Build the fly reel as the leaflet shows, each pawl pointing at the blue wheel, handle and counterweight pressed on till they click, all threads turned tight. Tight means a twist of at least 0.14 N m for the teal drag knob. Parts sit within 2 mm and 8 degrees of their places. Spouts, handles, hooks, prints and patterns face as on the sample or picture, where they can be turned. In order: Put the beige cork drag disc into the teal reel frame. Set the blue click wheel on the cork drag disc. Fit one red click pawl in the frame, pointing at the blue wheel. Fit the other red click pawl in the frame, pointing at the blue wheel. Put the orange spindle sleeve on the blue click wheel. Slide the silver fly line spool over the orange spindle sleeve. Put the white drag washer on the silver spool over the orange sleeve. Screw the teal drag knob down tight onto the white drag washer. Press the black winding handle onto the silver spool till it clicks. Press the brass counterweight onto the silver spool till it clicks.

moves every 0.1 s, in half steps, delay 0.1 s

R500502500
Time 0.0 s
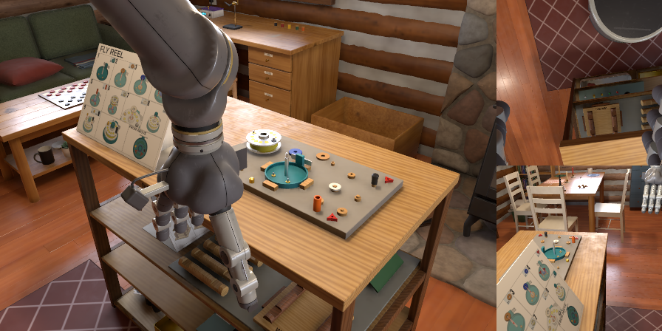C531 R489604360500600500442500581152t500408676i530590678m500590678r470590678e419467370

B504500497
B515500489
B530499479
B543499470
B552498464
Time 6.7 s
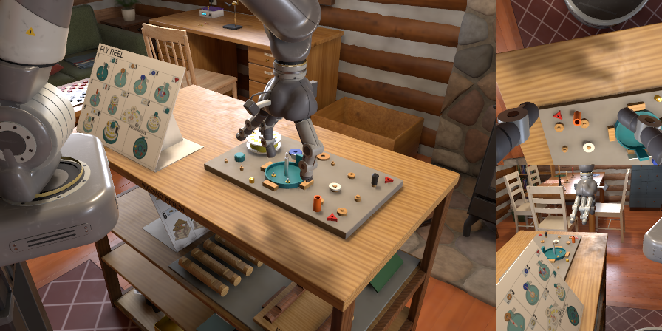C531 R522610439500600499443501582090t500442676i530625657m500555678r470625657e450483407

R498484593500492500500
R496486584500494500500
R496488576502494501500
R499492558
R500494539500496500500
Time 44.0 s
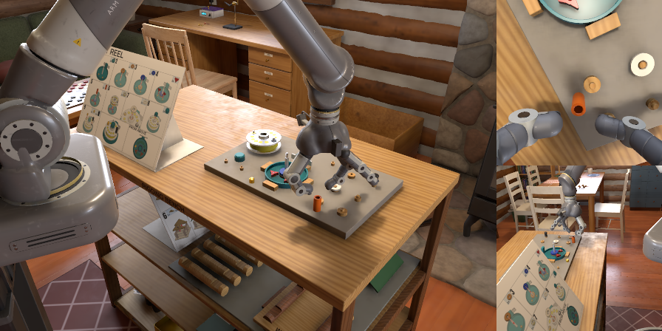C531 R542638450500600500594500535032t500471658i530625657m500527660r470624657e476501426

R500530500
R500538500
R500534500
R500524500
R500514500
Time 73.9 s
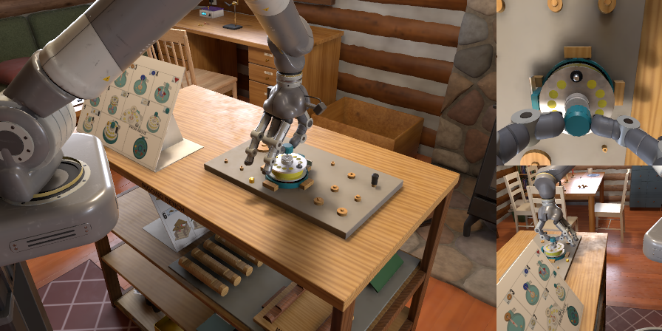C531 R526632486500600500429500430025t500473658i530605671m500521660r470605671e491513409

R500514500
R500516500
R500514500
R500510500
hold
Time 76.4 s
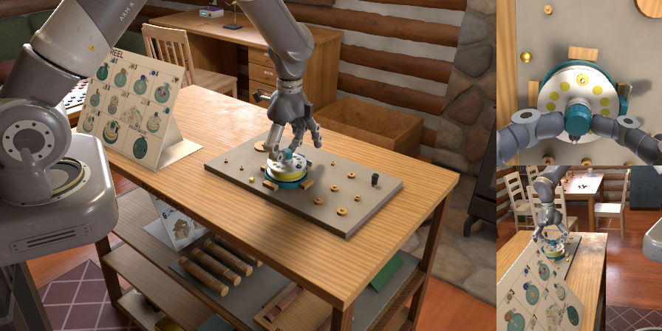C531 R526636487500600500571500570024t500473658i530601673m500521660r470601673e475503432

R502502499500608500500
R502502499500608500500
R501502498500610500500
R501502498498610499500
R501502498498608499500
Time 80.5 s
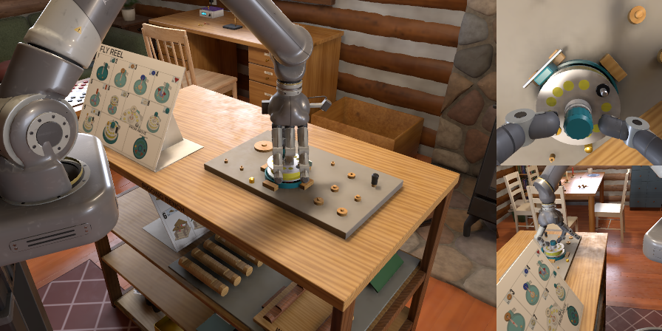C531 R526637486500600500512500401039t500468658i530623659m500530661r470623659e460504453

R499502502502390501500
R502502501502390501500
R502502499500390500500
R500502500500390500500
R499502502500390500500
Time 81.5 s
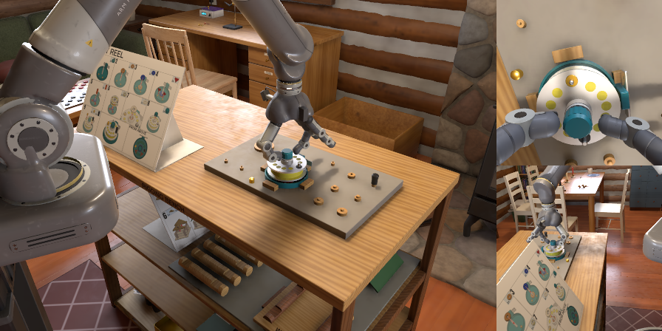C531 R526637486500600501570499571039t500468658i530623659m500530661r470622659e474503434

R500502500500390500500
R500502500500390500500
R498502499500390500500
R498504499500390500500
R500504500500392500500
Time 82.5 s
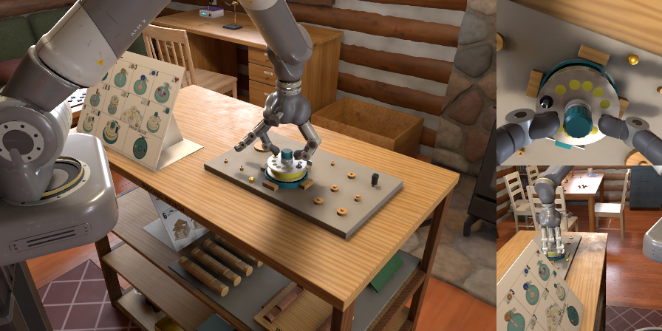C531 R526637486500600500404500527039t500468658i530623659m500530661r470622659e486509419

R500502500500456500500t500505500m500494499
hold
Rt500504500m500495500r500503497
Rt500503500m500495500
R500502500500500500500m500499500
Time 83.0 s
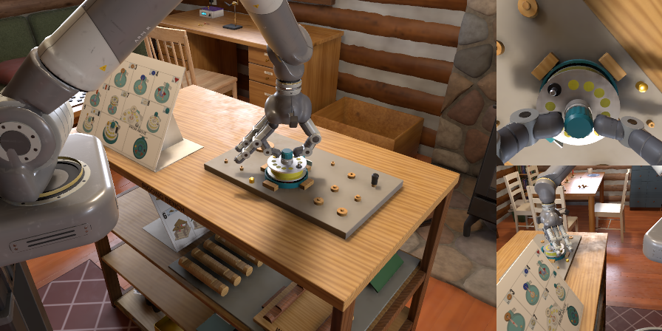C531 R526637486500600500400500499027t500473658i530622660m500524660r470621661e486509418

Rt500499499i500502498m500498499r500503497
Rt500500499i500498501m500496498r500499500
R500502500500502500500i500495504r500496503
R500502500500524500500t500503499i500494505m500494498r500495504
R500502500500552500500i500496503r500497502
R499502502500576500500i500498502r500499501
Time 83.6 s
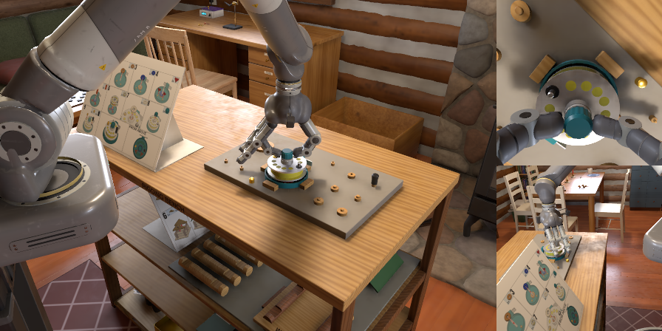C531 R526637486500600500401500513026t500473657i530614666m500522660r470613667e486509418

R502502501500596500500i500498501
R502502501500604500500r500501499
R500502500500606500500i500499501
R502502501500606500500
R502502501500606500500
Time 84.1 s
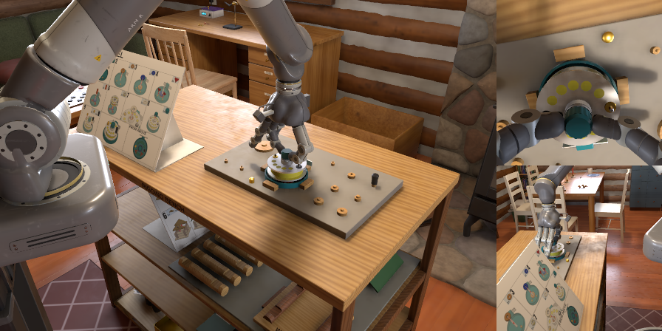C531 R526637486500600500460500592025t500474657i530608670m500522659r470607671e480506426

R500502500500606500500
R501502498500608500500
R501502498499610502500
R501502498499610502500
R501502498500610500500
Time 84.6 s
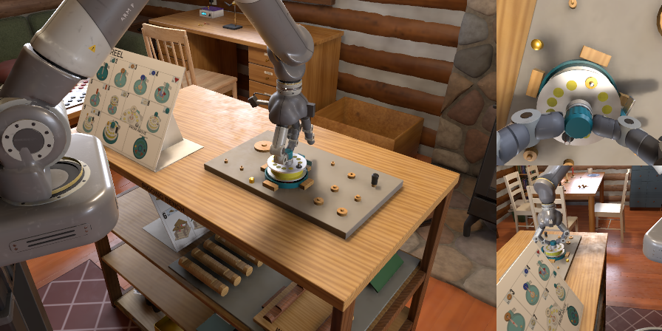C531 R526637486500600500551500586025t500474657i530610669m500522659r470607671e475504432

R501502498500612500500
R500502500500610500500
R500502500500610500500
R501502498500610500500
R500502500500610500500
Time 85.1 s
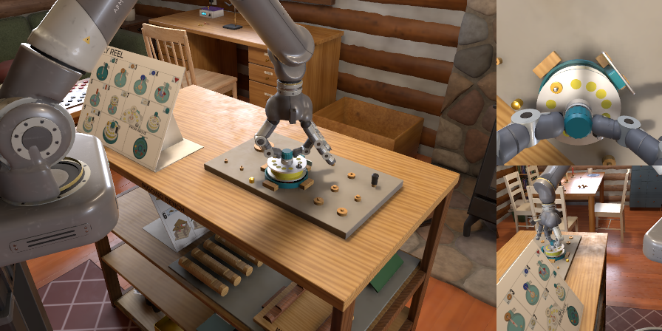C531 R526637486500600501600500497025t500473657i530610669m500522659r470607671e469503440

R500502500500612500500
R498502499500610500500
R499502498498610499500e477500525
R500504500498610501500
R500504500500610500500
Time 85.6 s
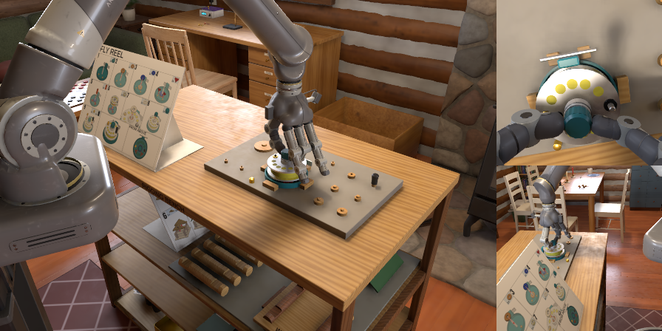C531 R526637486500600500535500406025t500473657i530610669m500521659r470607671e462504450

R498502499500610500500
R498502499500612500500
R500502500500612500500
R500502500498610499500
R499504502498610499500
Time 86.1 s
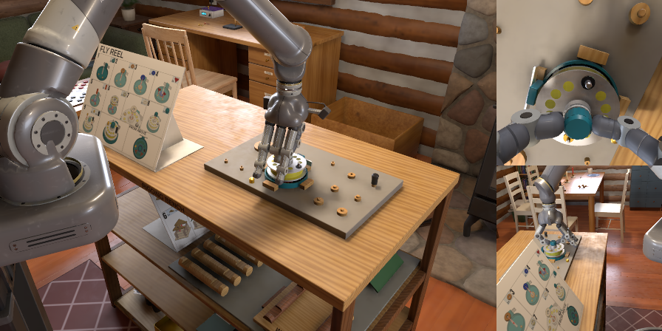C531 R526637486500600501443500418025t500473657i530610669m500521659r470607671e456506457

R499502502500600500500
R500502500500582500500
R500502500500554500500t500503499r500504497
R500502500500522500500m500495498
hold
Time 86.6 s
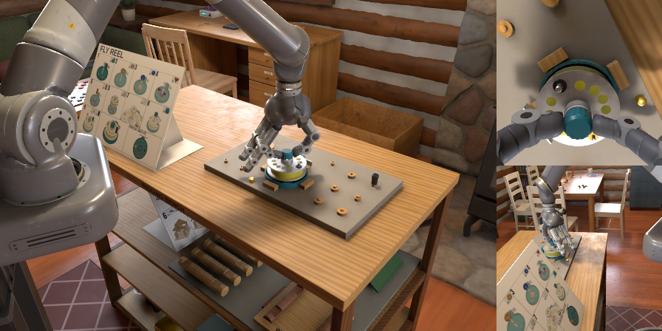C531 R526637486500600501402500479025t500474657i530610669m500522659r470606672e449510466

R502502501
hold
Rt500501500i500501500m500497500r500503498
Rt500499500m500499500r500501500
Rt500498500m500501500
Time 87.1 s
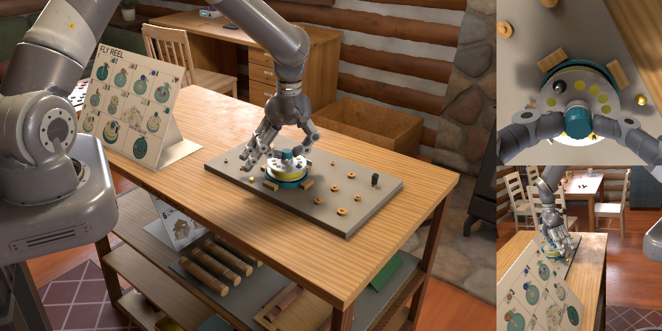C531 R526637486500600501402500478025t500474658i530609669m500522660r470605672e450510466

Rt500497500i500500501m500503500
Rt500496500i500498502m500504500r500500501
Rt500496500i500504498m500506500r500505497
Ri500508494r500512492
Ri500511491r500510493
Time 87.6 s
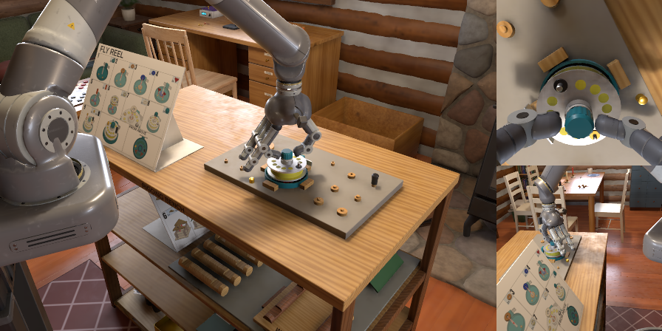C531 R526637486500600501402500478034t500470657i530611668m500527660r470608670e450510466

Ri500510492
Ri500508493r500505496
R500502500500486500500i500509493r500505495
R501502498500458500500i500505496r500505495
R501502498500430500500i500504497r500505496
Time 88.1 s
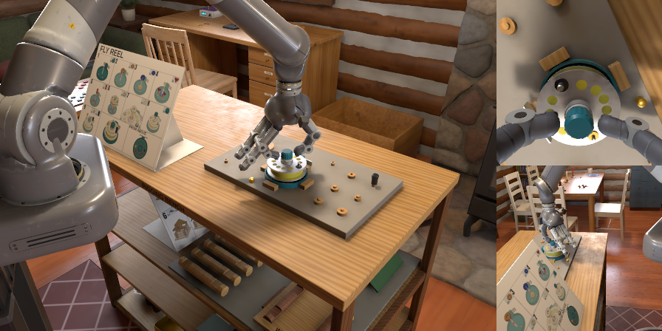C531 R526637486500600500405500470038t500468657i530622659m500529660r470617663e450510466

R501504498500406500500r500508493
R500502500500392500500
R500502500500390500500r500505496
R500502500500390500500r500504496
R501502498502390501500r500503497
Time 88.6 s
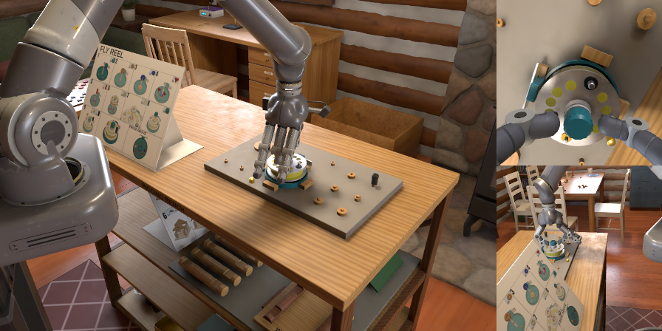C531 R526637486500600500469500405038t500468657i530624658m500529660r470623659e456506458

R500502500502390501500
R502500501500390500500
R500502500500390500500
R500502500502390501500
R502502501502390501500
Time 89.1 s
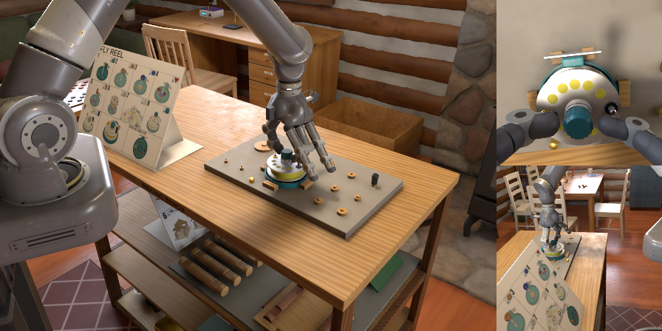C531 R526637486500600500569500427038t500468657i530624658m500529660r470625657e463503449

R502502501500390500500
R500502500500390500500
R500502500500390500500
R500502500500390500500
R500502500500390500500
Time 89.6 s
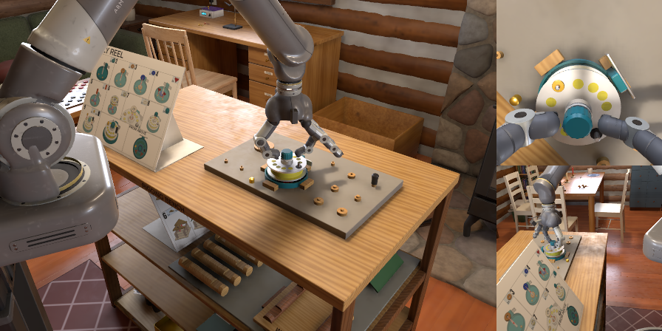C531 R526637486500600500593500535038t500468657i530624658m500530660r470625657e471503439

R500502500500390500500
R498502499500390500500
R498502499500390500500
R498502499499390502500
R500502500499390502500
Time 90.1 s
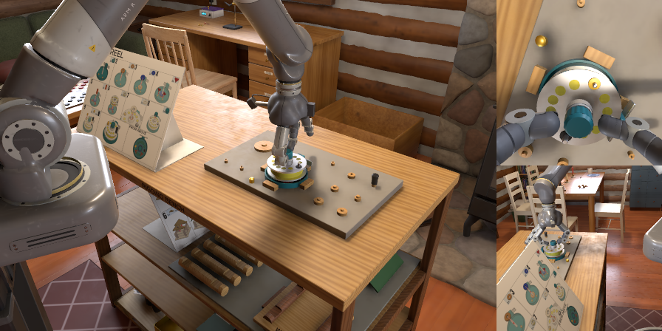C531 R526637486501600500524500597038t500468657i530624658m500530660r470625657e475504432

R500502500500390500500
R500502500502392501500
R498502499500392500500
R498504499500394500500
R498504499500396500500
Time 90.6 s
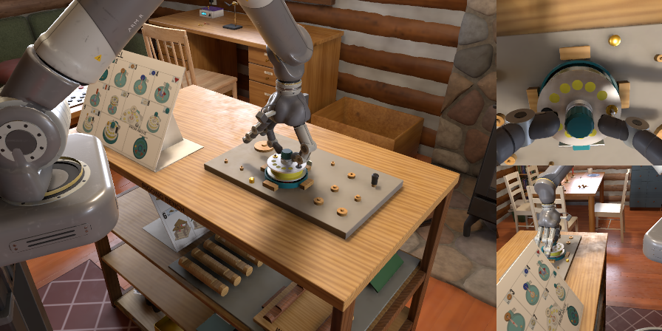C531 R526637486500600500427500569038t500468657i530624658m500530660r470625657e481506425

R501502498500402500500
R501502498500416500500
R500502500500440500500t500505500m500495500
R500502500500472500500
Rm500495500
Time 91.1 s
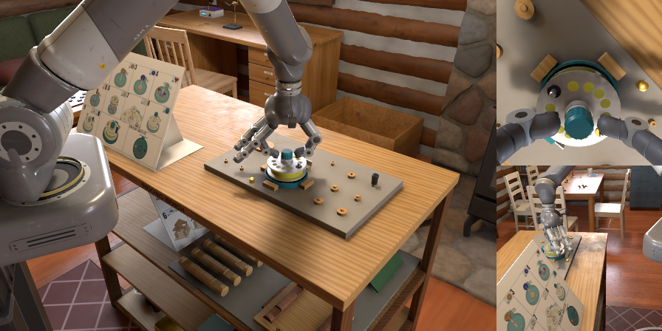C531 R526637486500600500400500499032t500471657i530624658m500526660r470625657e486509419

R500502500500500500500t500503500m500495500
Rt500503500m500495500
Rm500499500
Rt500499500i500500499m500498499r500499501
Rt500500499i500497503m500495497r500493506
R500504500500512500500i500493505
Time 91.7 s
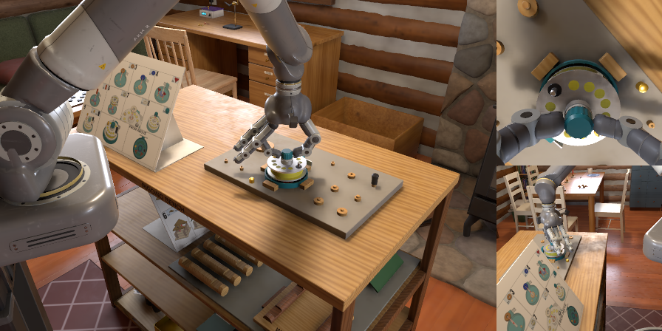C531 R526637486500600500400500499027t500473658i530621660m500523660r470623658e486509419

R500502500500536500500t500503499i500493505m500494498r500493506
R500502500500562500500i500493505r500492506
R501502502500586500500i500492505r500492506
R501502502500600500500i500492505r500492506
R502502501500606500500i500492505r500492505
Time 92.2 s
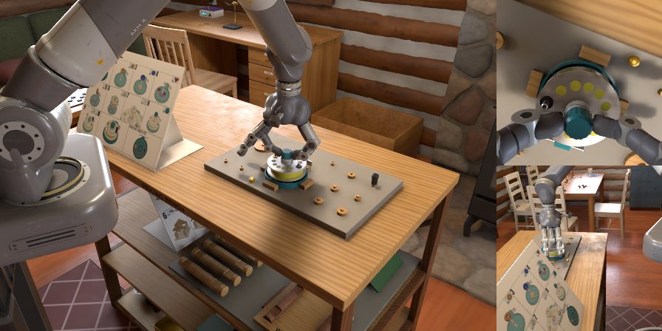C531 R526637486500600500420500560026t500473658i530610668m500522660r470612667e482507423

R502502501500608500500i500492505
R502502501500608500500i500493504
R502502501500608500500i500495503r500495503
R502502499500608500500
R502502499500608500500
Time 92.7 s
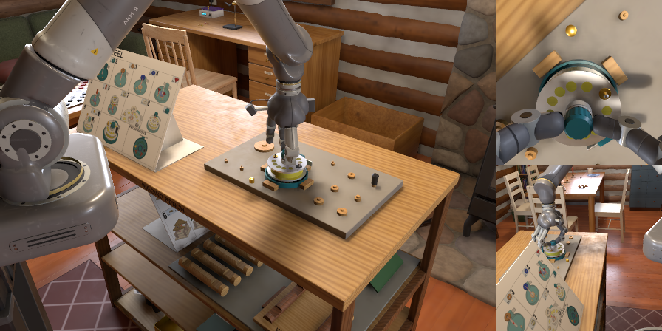C531 R526637486500600500511500599026t500473658i530601673m500522660r470603672e476504431

R501504498499610502500
R501504498499608502500
R502502499500608500500
R501502498500608500500
R501502498500608500500e478494519
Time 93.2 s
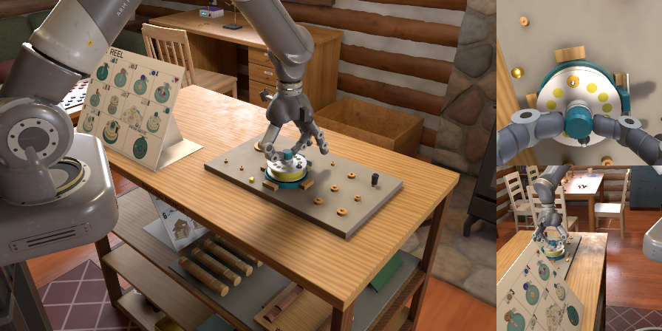C531 R526637486500600500592500540025t500473658i530601674m500522660r470602673e471503439

R500502500500608500500
R498502499500608500500
R498502499500608500500
R500504500500608500500
R500504500498610499500
